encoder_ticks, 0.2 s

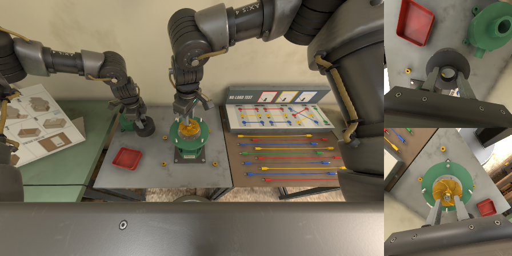R joints 114 -2 -104 103 -70 21 135, 442 14 273, 0 0 -100, -87 50 0, 30. L joints 105 31 -123 105 -63 7 72, 516 250 157, 0 0 -100, 100 1 0, 43. Torso joints 723. Base. Head 0 55. Camera 122 0 668, 57 0 -82, 0 -100 0
3349,2030,864,3216,1251,2282,3582,30,3248,2397,653,3237,1332,2128,2867,43,723,0,0,2048,2047,2674

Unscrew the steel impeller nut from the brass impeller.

3350,2032,865,3217,1251,2282,3580,30,3186,2396,623,3195,1380,2083,2830,33,722,0,0,2048,2047,2674
